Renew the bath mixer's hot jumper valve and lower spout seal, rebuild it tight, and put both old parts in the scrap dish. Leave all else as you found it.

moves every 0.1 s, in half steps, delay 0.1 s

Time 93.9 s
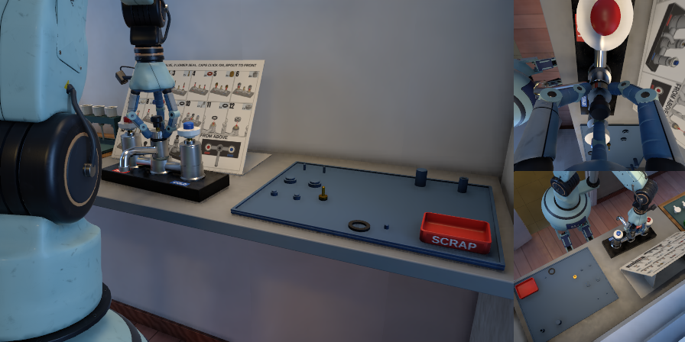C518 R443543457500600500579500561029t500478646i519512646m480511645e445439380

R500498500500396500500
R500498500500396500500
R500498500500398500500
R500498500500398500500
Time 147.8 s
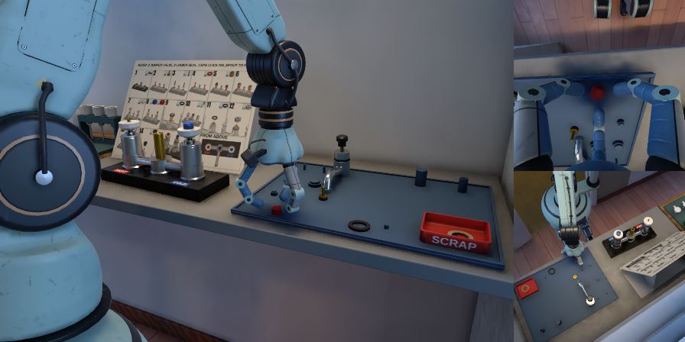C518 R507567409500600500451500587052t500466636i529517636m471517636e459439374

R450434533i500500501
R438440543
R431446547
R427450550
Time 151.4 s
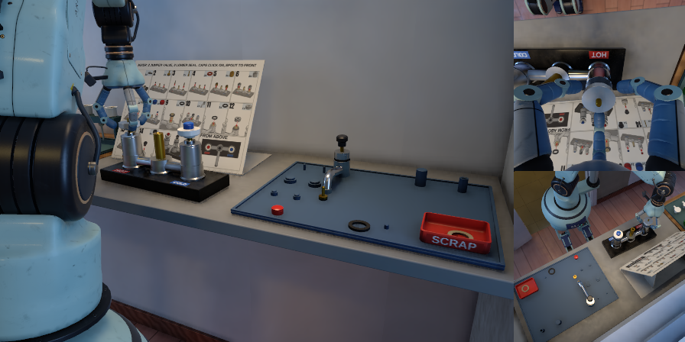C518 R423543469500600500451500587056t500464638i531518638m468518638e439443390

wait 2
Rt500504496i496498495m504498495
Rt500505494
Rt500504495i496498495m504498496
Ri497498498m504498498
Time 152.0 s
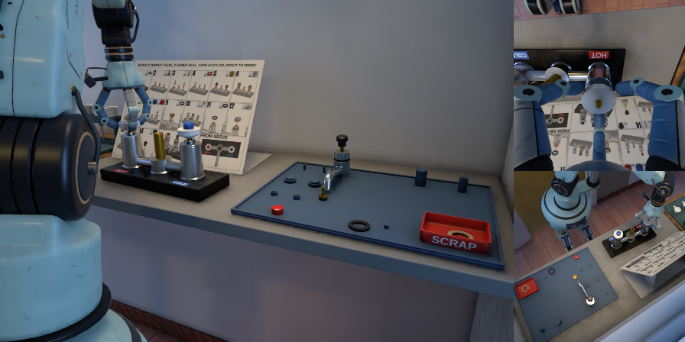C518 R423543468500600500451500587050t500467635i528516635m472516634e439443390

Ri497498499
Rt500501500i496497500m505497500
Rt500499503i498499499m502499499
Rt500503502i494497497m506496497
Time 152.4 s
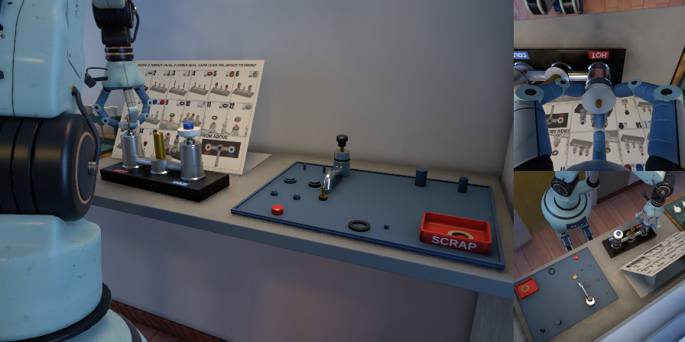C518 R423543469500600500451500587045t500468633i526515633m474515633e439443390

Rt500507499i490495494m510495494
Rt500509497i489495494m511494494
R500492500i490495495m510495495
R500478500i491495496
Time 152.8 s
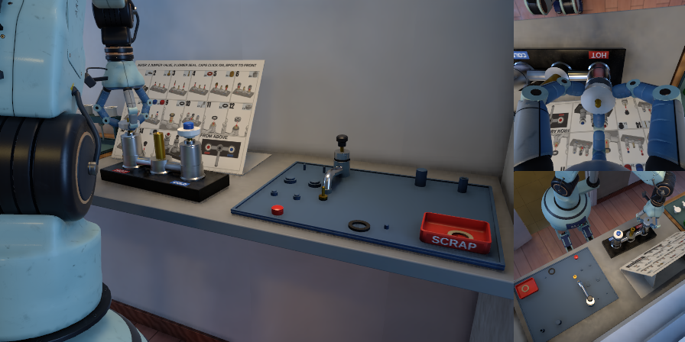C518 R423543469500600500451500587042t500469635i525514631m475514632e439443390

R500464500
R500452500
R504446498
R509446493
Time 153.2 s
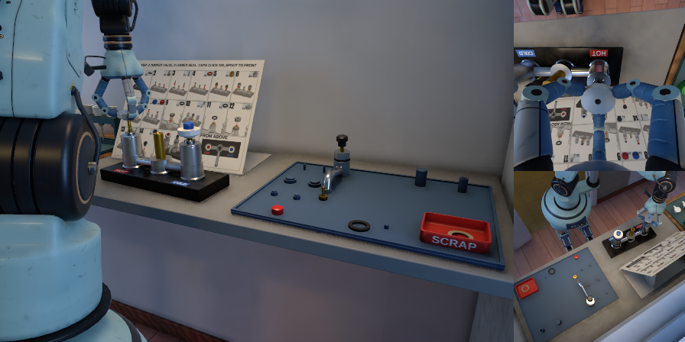C518 R423535469500600500451500587042t500469635i524514631m475514632e440442388

R526452483500502500500
R551466468500504500500
R573480455500506500500
R586490448498506499500t500508496i492495497m510496496
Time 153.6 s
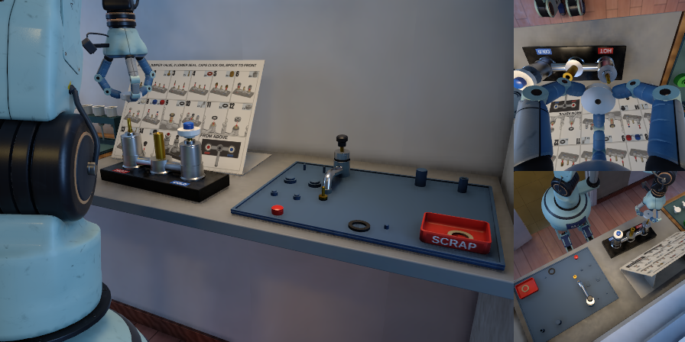C518 R429525465500600501452499588042t500469635i524514631m475514632e442439380

R592500445498506499500
R593508443498508499500
R591516444498508499500
R588522445498508499500
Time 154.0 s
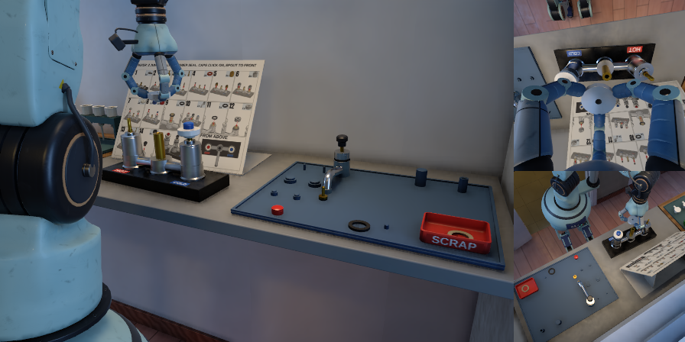C518 R449525453499600500457499590042t500470634i525514632m476514632e445436369

R587528447499510497500
R589532448499510497500
R588536449498508499500m508494496
R586540448498510499500
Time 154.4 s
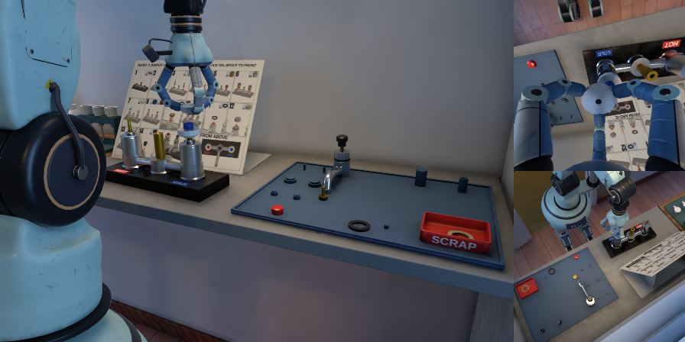C518 R471531439499600500464500593042t500470634i525514632m476514632e445434362

R586542448499510497500
R585542450499510497500
R585542450499510497500
R585542450499508497500
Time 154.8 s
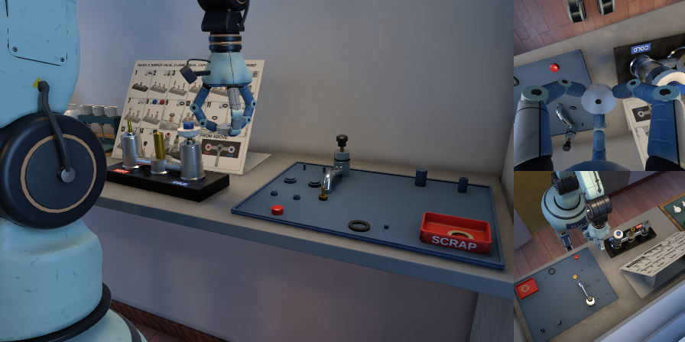C518 R487539429499600500470500595042t500470634i525514632m475514632e446435364

R586542448499508497500
R589542448499508497500t500508496m509496497
R588542449498508499500
R587544451498508499500
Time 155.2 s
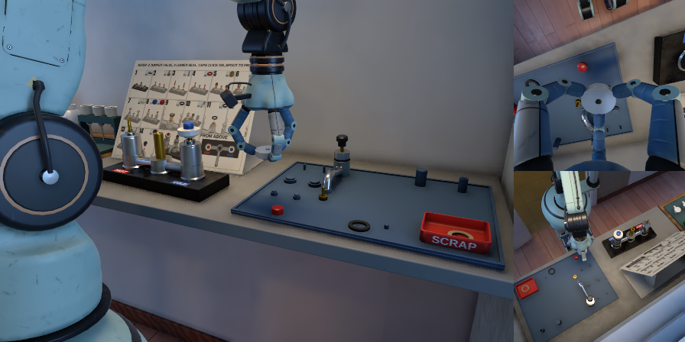C518 R508549416499600500477500597042t500470634i525514632m475514632e455437370

R584548452499508497500
R577552455499506497500
R561552464499504497500
R539554477499504497500
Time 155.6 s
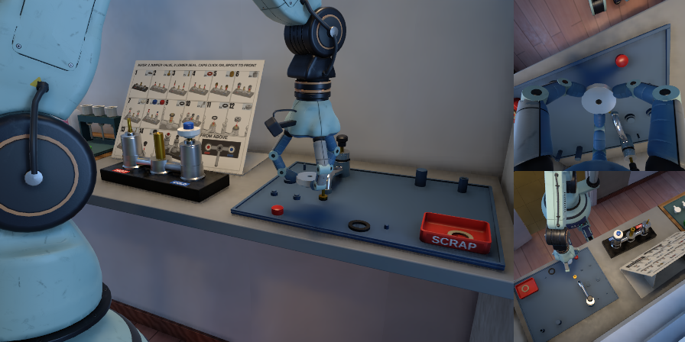C518 R524559406499600500482500598042t500470634i525514632m475515633e464441373

R521550487
R509538496
R503524499
R499514502
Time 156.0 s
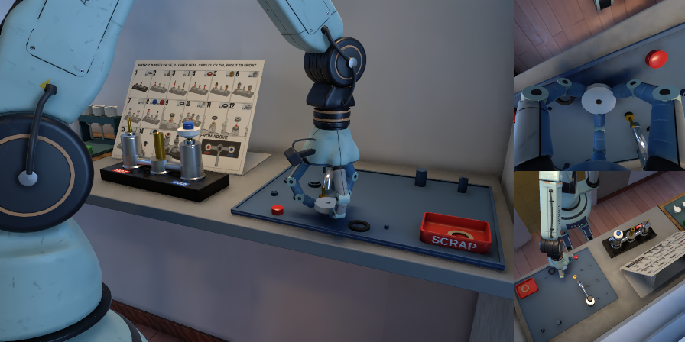C518 R529570403500600500483500599042t500470634i525514632m475515633e473445377

R497508501
R500504500
hold
hold
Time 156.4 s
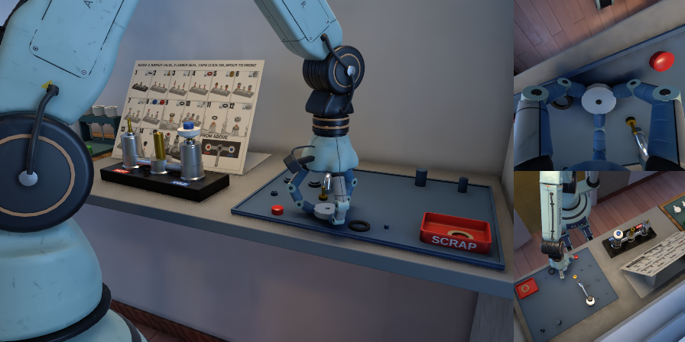C518 R529571403500600500483500599042t500470634i525514632m475515633e473446377

hold
R500500500t500504498i496497499m504497499
R500498500t500500501i499500500m501500500
Rt500498500i502501500m498501500
R500498500t500496501i503502502m497502501
R500486500t500493504i506503506m494504505
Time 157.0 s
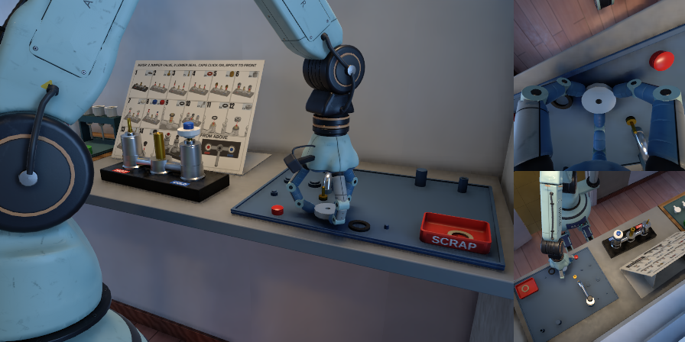C518 R529571403500600500483500599045t500469635i526515633m474515633e473445377

R497472501t500495503i506503506m494503505
R486458508t500498502i504502504m496502504
R472448516500498500500i501500501m499500501
R451444529500494500500
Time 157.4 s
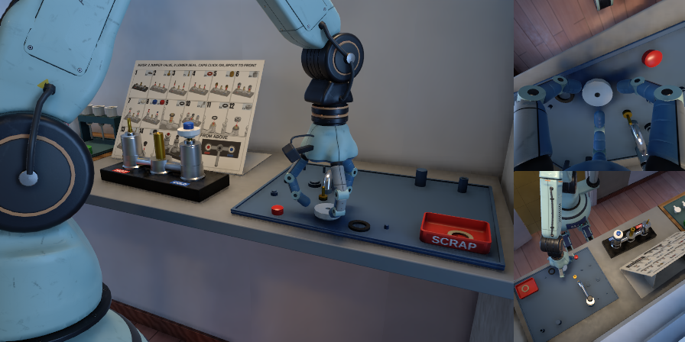C518 R528565404501600500483500599058t500463638i532518638m468519638e469443375

R430448540499494502500i500500499
R421450549501494503500
R418456549501492503500
R415458550499492502500
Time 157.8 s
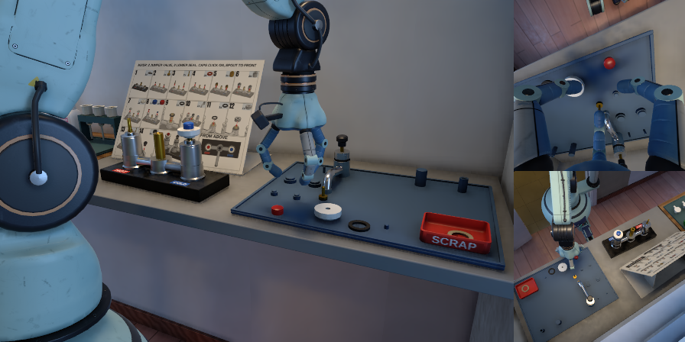C518 R514553412501600500479500598057t500464638i532518638m468518638e457438371

R415460550500492500500
R414458552502492501500
R417458551501492503500
R417460551501490503500
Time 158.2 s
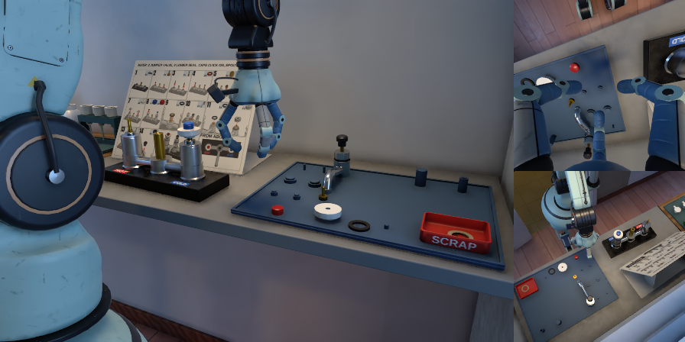C518 R496544423501600500473501596057t500464638i532518638m468518638e448435365

R417460551501490503500
R417460551501490503500
R416460553501490503500
R413462553501492503500
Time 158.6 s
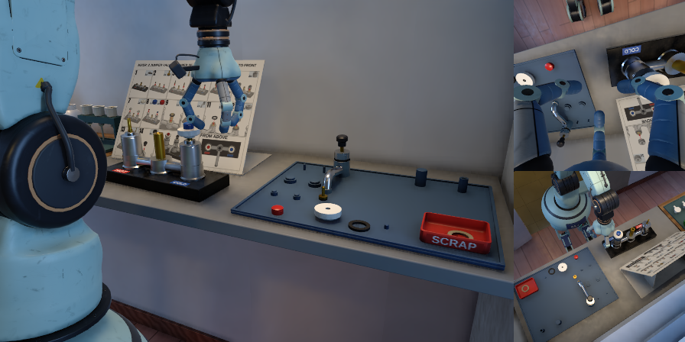C518 R478535435501600500466501594057t500464638i532518638m468518638e445434362

R416464553501492503500
R413468553501490503500
R410474554501490503500
R409482556501492503500
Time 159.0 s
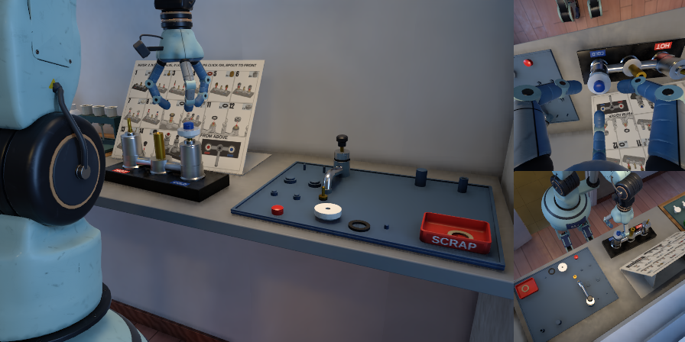C518 R459527446501600500460500592057t500464638i532518638m468518638e445435364

R411488557501492503500
R408494558499492502500
R411502557500492500500
R420512550502494501500
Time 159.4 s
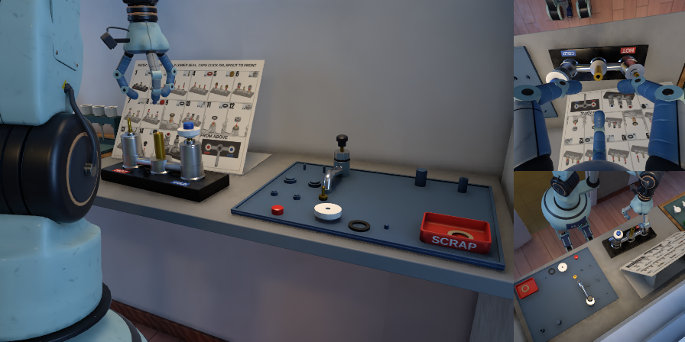C518 R439524458501600499454501589057t500464638i532518638m468518638e444437374

R432520541501496503500
R456528528501496503500
R477534516
R490528506
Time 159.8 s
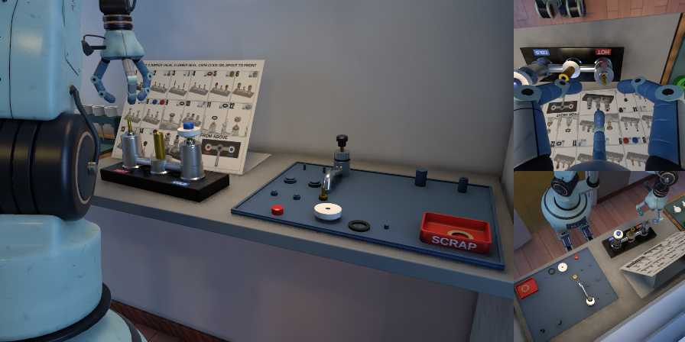C518 R424529468500600499451501587057t500464638i532518638m468518638e440441386

R497520501
R500510500
hold
R500500500
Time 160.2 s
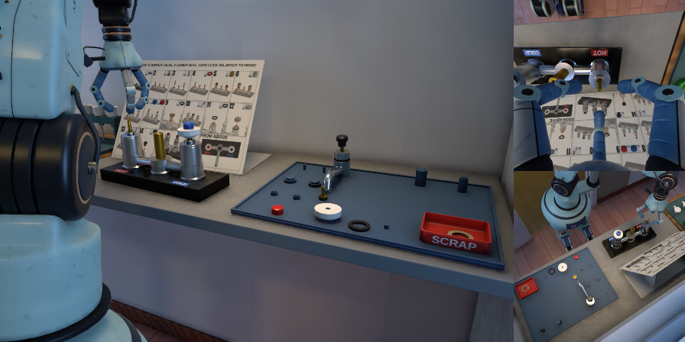C518 R423533468500600500451500587057t500464638i532518638m468518638e440442387

hold
R500502500
R500512500
R499526502
R499544502
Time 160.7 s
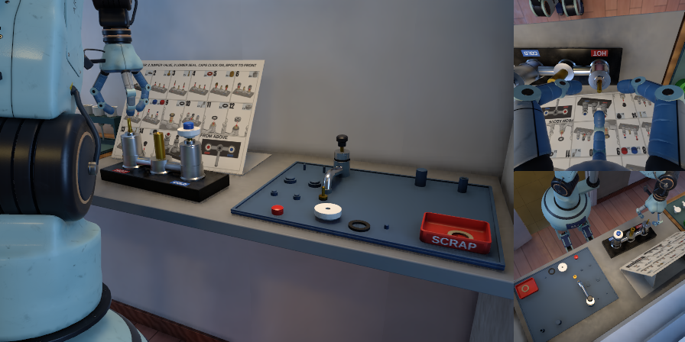C518 R423535468500600500451500587057t500464638i532518638m468518638e440442388

R499558502
R499558502
R499552502
R500540500
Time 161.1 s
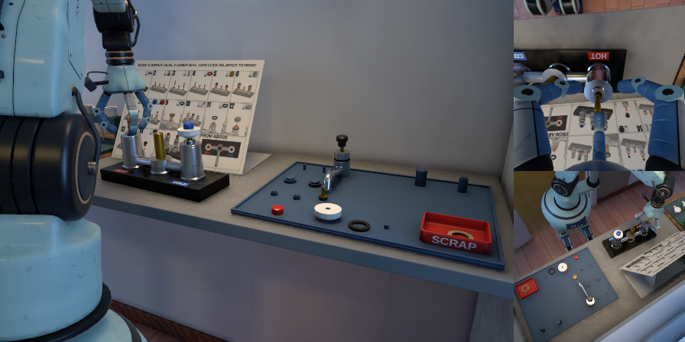C518 R423546469500600499451500587057t500464638i532518638m468518638e439444391

R501526498
R501518498
R500512500
hold
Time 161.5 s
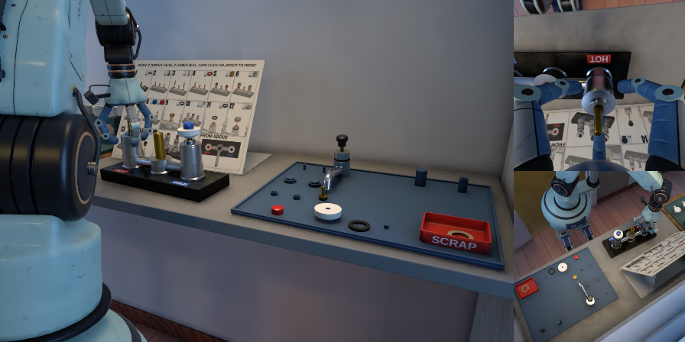C518 R423552468500600500451500587057t500464638i532518638m468518638e439445394

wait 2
Rt500504496i495497495m504498494
Rt500504495
Rt500504496m504498496
Ri496498498m504497498
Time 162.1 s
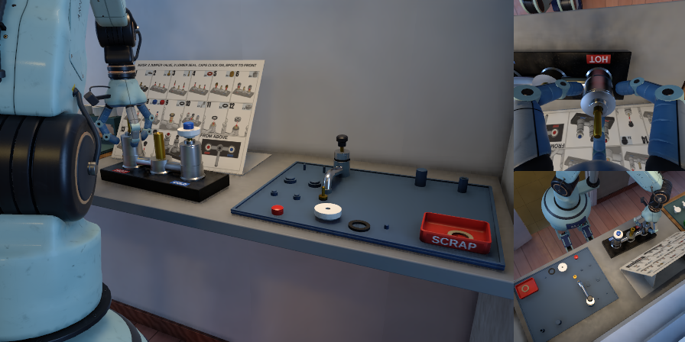C518 R423552468500600500451500587050t500467634i529516634m471517634e439446394

Ri496498500m504497500
Rt500501500i495498500m505497500
Rt500497503i496498500m500501500
Rt500501501i496498498m504498498
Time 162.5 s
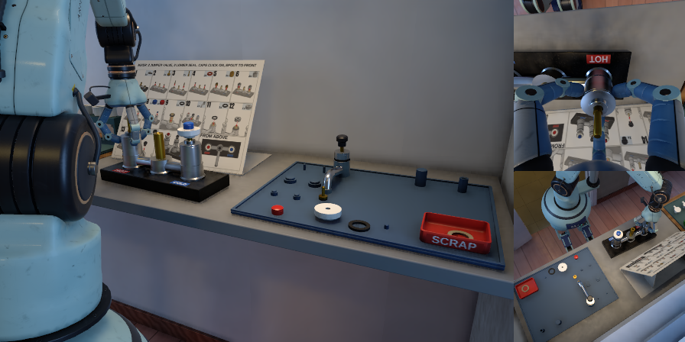C518 R423552468500600500451500587044t500468633i525514633m474514633e439446394

Rt500506498i493496495m508496495
Rt500510496i490494493m512493493
R500492500m511494494
R500480500t500507497i491495495m510494495
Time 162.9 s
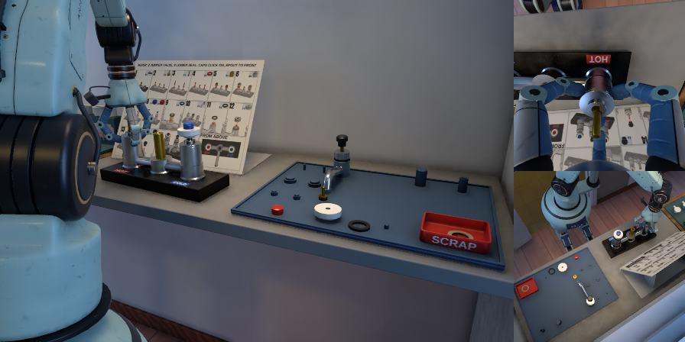C518 R423552468500600500451500587041t500468634i523513631m476514632e439446394

R500464500i491495496
R501452498
R501444498
R500444500
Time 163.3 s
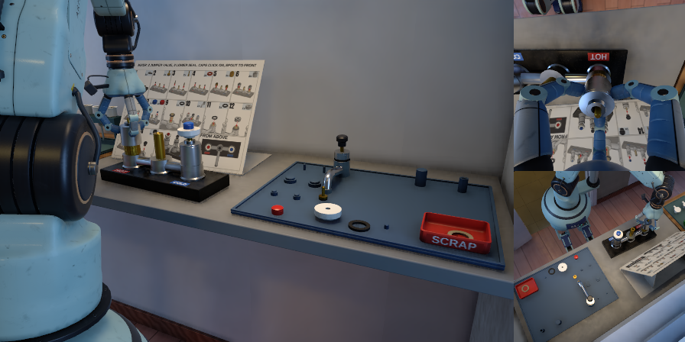C518 R423545468500600500451500587041t500469634i523513631m477514632e439444391

R500444500
R500444500
R503444499
R504446500
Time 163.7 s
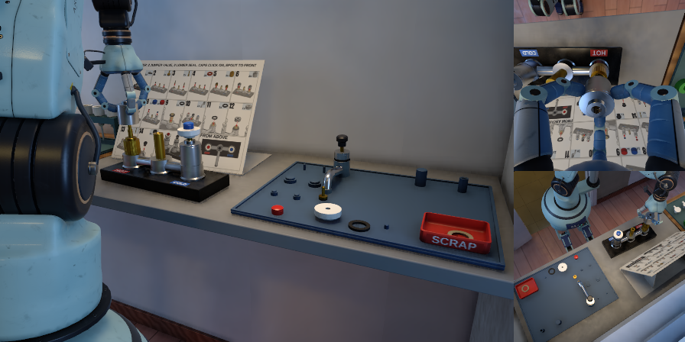C518 R423533468500600500451500587041t500469634i523513631m477514632e440442387

R519458499500502500500
R546478497500504500500
R573498494500506500500
R592516493500506500500
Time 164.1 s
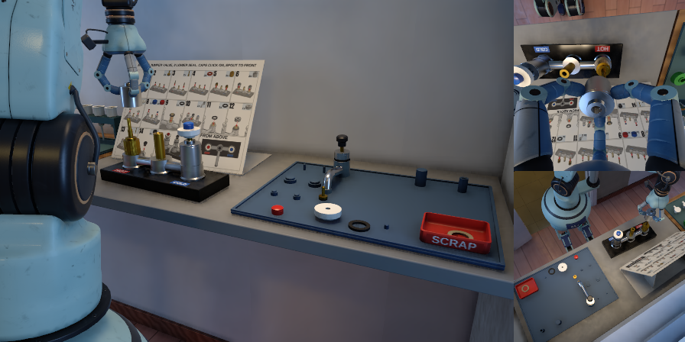C518 R428524468500600500452500588041t500469634i523513631m477514632e441440384

R599528493500508500500
R602534492499510497500
R602534492499512497500i491496496m509493495
R602536492501512498500
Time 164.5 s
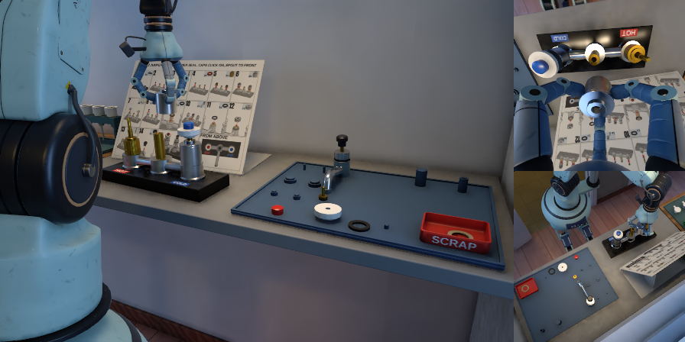C518 R449529466499600500458500591040t500469634i523513631m477514632e446440383

R602536492501510498500
R602536492500512500500
R602536492499512497500
R602536492499512497500
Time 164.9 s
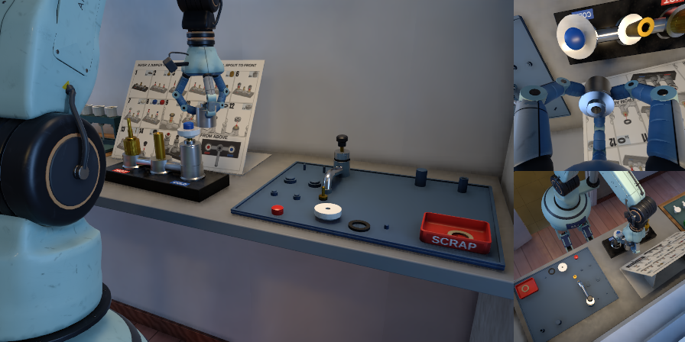C518 R475538464499600500467500594040t500468634i522513631m476514632e453443387

R602536492501512498500
R601536494501512498500
R601536494499510497500
R601536494501510498500
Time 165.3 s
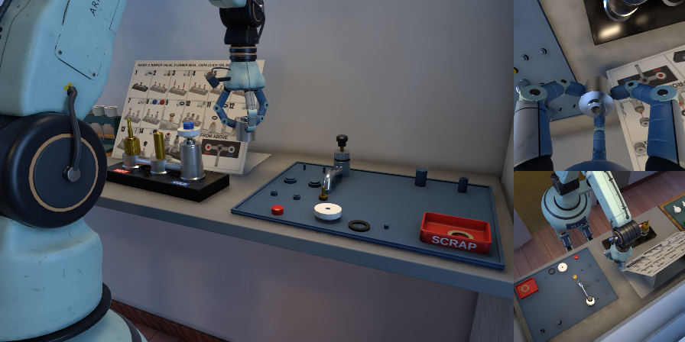C518 R494545462499600500474500597040t500468634i522513631m476514632e459447391

R599540493501510498500
R592544493499508497500
R572550496498506499500
R548552498500504500500
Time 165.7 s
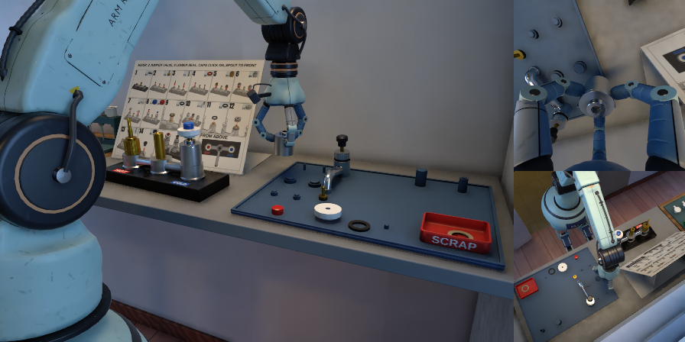C518 R518555460500600500482500598040t500468634i522513631m476514632e472456398

R523546500501502498500
R507536500t500508497i492496497
R500524500
R500514500
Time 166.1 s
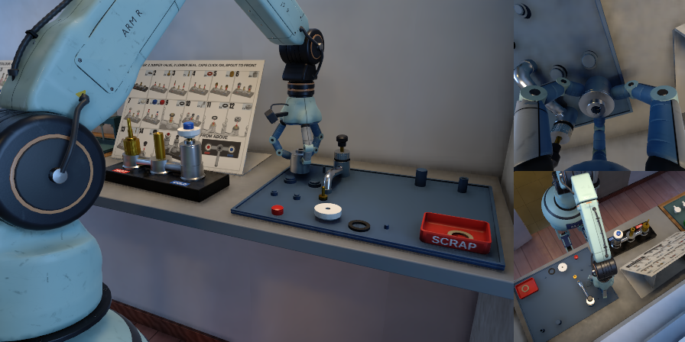C518 R523564460500600500483500599040t500469634i522513631m476514632e475459400

R500506500
R500502500
hold
hold
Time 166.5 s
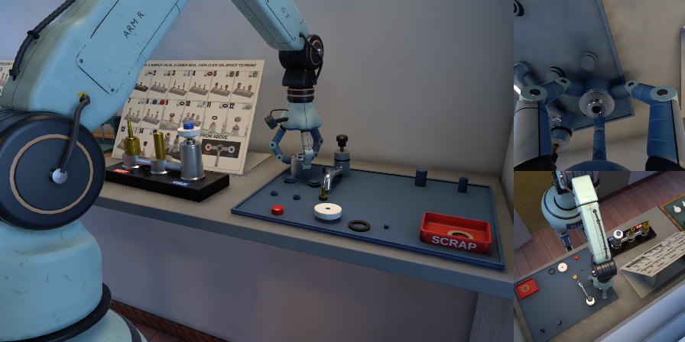C518 R523566460500600500483500599041t500468634i522513632m476514632e475460401

Rt500506497i494497497m508495496
R500498500t500502499i498499499m503498499
Rt500499501i501500500m499500500
R500496500t500497504i503502500m497502500
R500486500t500495507i504502501m496502503
R498472499t500494505i509505506m493504506
R496456500t500498502i507504506
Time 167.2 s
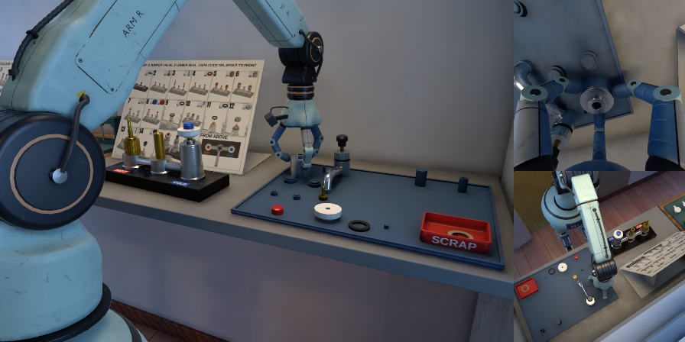C518 R523564460500600500483500599049t500464639i526515632m473516633e475459400

R488444500t500501497m497502503
R464442502500498500500t500501498
R437450505500494500500t500501497
R414458508500492500500
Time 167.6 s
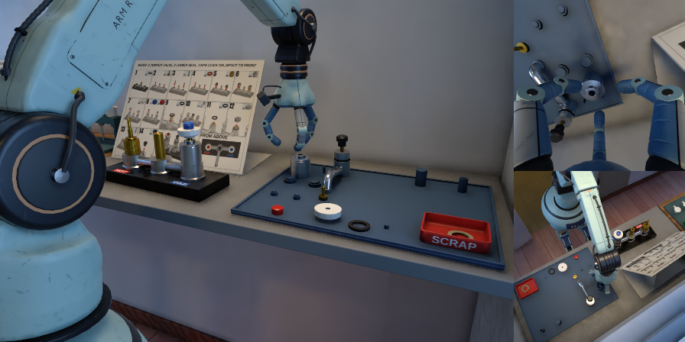C518 R517552461500600500482500598057t500464638i532518638m468518638e471454396

R404464506499490502500t500500499
R399468506499490502500t500500501
R398470508499490502500
R398472508499490502500
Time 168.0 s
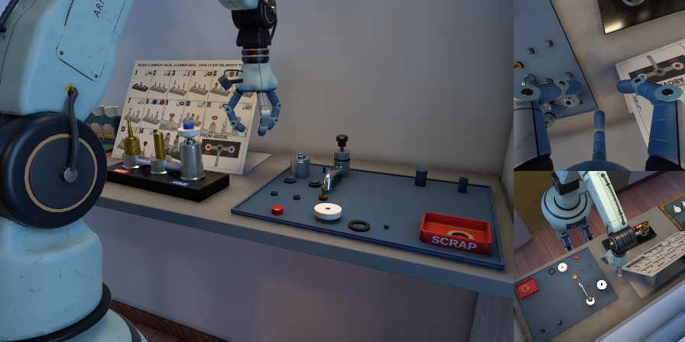C518 R496544462501600500475500597057t500464638i532518638m469518638e460447391

R399472506499488502500
R399472506499488502500
R398472508499488502500
R400472509502488501500
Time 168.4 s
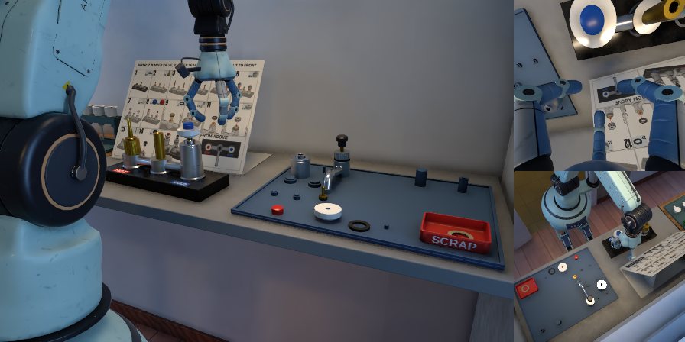C518 R473538464501600500466501594057t500464638i532518638m469518638e452443386

R398472508501488503500
R399470506499488502500
R400472509499490502500
R398474508499490502500
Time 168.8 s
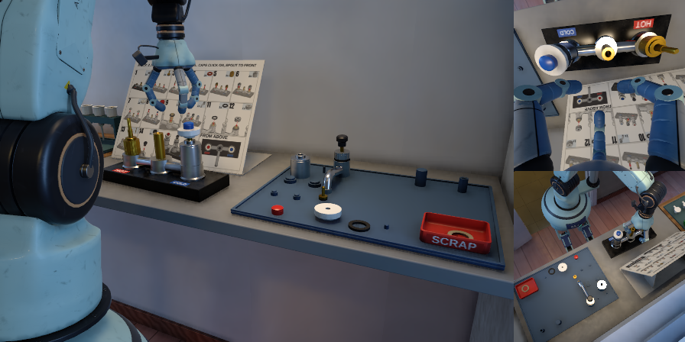C518 R451531466501600500458500591057t500464638i532518638m469518638e447440383

R400476509501490503500
R408484507501492503500
R423496506499494502500
R444512504499496502500
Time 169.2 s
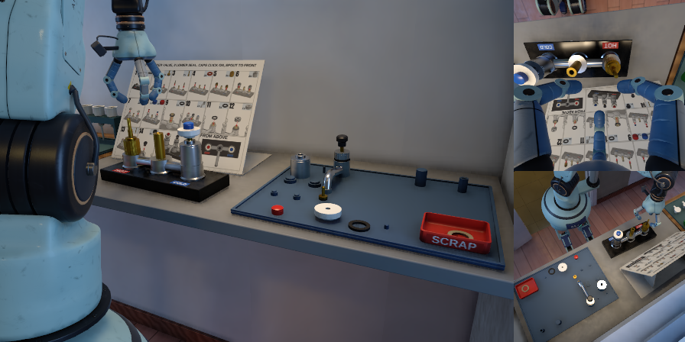C518 R430527467501600500452500588057t500464638i532518638m469518638e442440383

R467524504
R486524501
R496520502
R500512500500498500500
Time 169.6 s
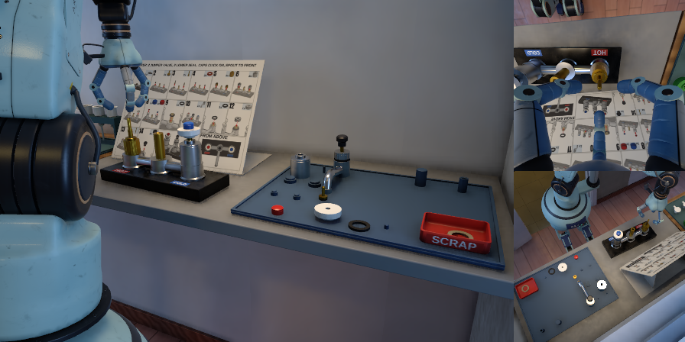C518 R423532468500600500451500587057t500464638i532518638m469518638e440442387

hold
hold
hold
R500512500500512500500t500502498i496497495m504497495
R499526502500522500500t500505495
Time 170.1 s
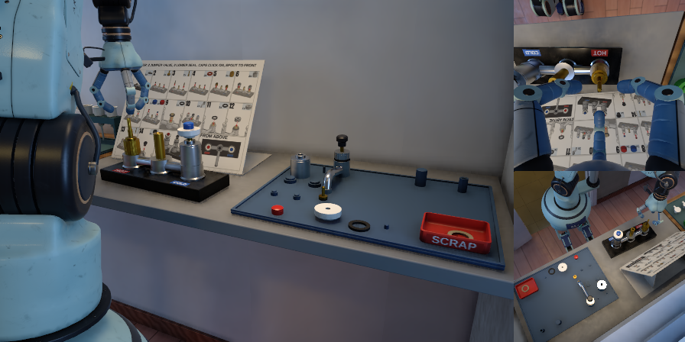C518 R423533468500600500451500587057t500464638i532518638m469518638e440442387

R501532503500530500500t500504495i496498496m504498496
R502532501500536500500i498499498
R500532500502538501500
R500530500502536501500t500499503i497499499m503498499
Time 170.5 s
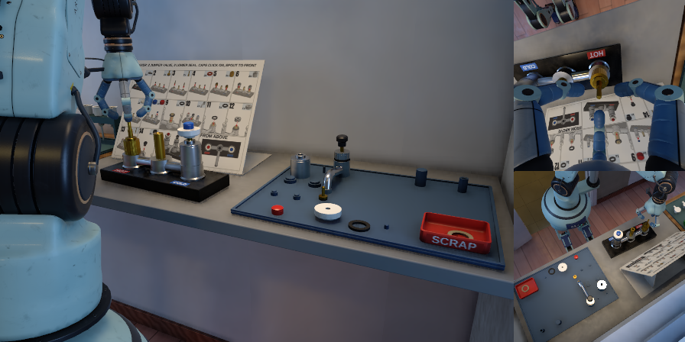C518 R423539468500600500471501596047t500468633i527516633m473516633e440443389

R500530500500536500500t500499501i500500499m500499500
R500530500500538500500t500501500i498499499m502498499
R500532500500538500500t500502498i501500500m499501500
R500534500500536500500m499501500
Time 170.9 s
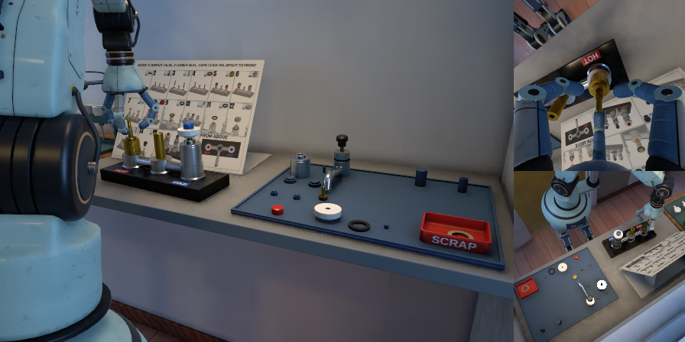C518 R423547468500600500503500600045t500468634i526515632m474515633e439444392

R500534500500528500500
R500530500500518500500
R500524500
R500516500500502500500
